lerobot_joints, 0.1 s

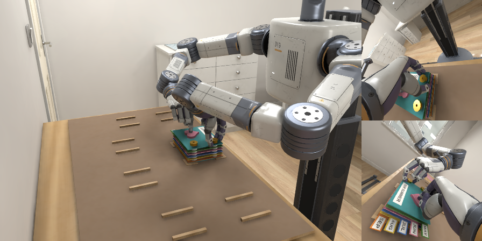R joints 73 51 -91 107 140 -33 -74, 461 -34 77, 0 51 -86, 0 86 51, 0, tips 21 44 81, 17 50 125, 6 43 75, -10 40 66, -22 39 60. L joints 72 30 -76 97 116 -91 -82, 411 53 72, -6 -4 -100, 84 53 -7, 34, tips 18 -21 124, 24 -69 125, 7 -71 125, -10 -41 65, -22 -40 59. Torso joints 670. Base. Camera 816 875 518, -31 -87 -39, -94 34 -2
{"right_j1.pos": 72.8, "right_j2.pos": 51.1, "right_j3.pos": -90.7, "right_j4.pos": 106.8, "right_j5.pos": 140.2, "right_j6.pos": -33.4, "right_j7.pos": -74.3, "right_grip.pos": 0, "right_thumb_x.pos": 20.7, "right_thumb_y.pos": 44.2, "right_thumb_z.pos": 80.7, "right_index_x.pos": 16.9, "right_index_y.pos": 49.7, "right_index_z.pos": 125.0, "right_middle_x.pos": 6.0, "right_middle_y.pos": 43.1, "right_middle_z.pos": 74.7, "right_ring_x.pos": -10.1, "right_ring_y.pos": 39.9, "right_ring_z.pos": 66.3, "right_little_x.pos": -22.2, "right_little_y.pos": 38.9, "right_little_z.pos": 59.8, "left_j1.pos": 71.8, "left_j2.pos": 30.4, "left_j3.pos": -76.2, "left_j4.pos": 96.6, "left_j5.pos": 115.7, "left_j6.pos": -90.6, "left_j7.pos": -81.9, "left_grip.pos": 35, "left_thumb_x.pos": 18.1, "left_thumb_y.pos": -21.4, "left_thumb_z.pos": 124.4, "left_index_x.pos": 23.5, "left_index_y.pos": -69.4, "left_index_z.pos": 125.1, "left_middle_x.pos": 6.5, "left_middle_y.pos": -70.8, "left_middle_z.pos": 125.4, "left_ring_x.pos": -10.1, "left_ring_y.pos": -40.9, "left_ring_z.pos": 64.6, "left_little_x.pos": -21.9, "left_little_y.pos": -39.6, "left_little_z.pos": 58.6, "t1.pos": 670.3, "forward.pos": 0.0, "left.pos": 0.0, "turn_left.pos": 0.0}

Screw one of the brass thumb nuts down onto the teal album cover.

{"right_j1.pos": 72.6, "right_j2.pos": 51.0, "right_j3.pos": -90.8, "right_j4.pos": 106.5, "right_j5.pos": 140.3, "right_j6.pos": -33.5, "right_j7.pos": -74.5, "right_grip.pos": 0, "right_thumb_x.pos": 21.3, "right_thumb_y.pos": 44.5, "right_thumb_z.pos": 80.8, "right_index_x.pos": 15.9, "right_index_y.pos": 54.7, "right_index_z.pos": 126.0, "right_middle_x.pos": 6.3, "right_middle_y.pos": 43.3, "right_middle_z.pos": 75.1, "right_ring_x.pos": -10.1, "right_ring_y.pos": 39.9, "right_ring_z.pos": 66.2, "right_little_x.pos": -22.2, "right_little_y.pos": 39.0, "right_little_z.pos": 59.8, "left_j1.pos": 71.9, "left_j2.pos": 30.0, "left_j3.pos": -76.2, "left_j4.pos": 96.0, "left_j5.pos": 115.6, "left_j6.pos": -90.6, "left_j7.pos": -82.3, "left_grip.pos": 23, "left_thumb_x.pos": 15.3, "left_thumb_y.pos": -33.0, "left_thumb_z.pos": 122.4, "left_index_x.pos": 23.5, "left_index_y.pos": -65.8, "left_index_z.pos": 124.6, "left_middle_x.pos": 6.0, "left_middle_y.pos": -66.4, "left_middle_z.pos": 123.9, "left_ring_x.pos": -10.1, "left_ring_y.pos": -40.3, "left_ring_z.pos": 64.2, "left_little_x.pos": -20.8, "left_little_y.pos": -39.5, "left_little_z.pos": 57.7, "t1.pos": 670.1, "forward.pos": 0.0, "left.pos": 0.0, "turn_left.pos": 0.0}
